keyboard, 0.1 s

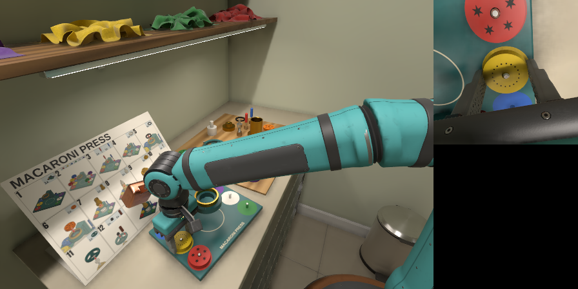R -116 527 373, 0 100 0, -59 0 -81, 53. Camera 559, -2 52 85, 100 4 0

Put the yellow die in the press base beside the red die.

> z13
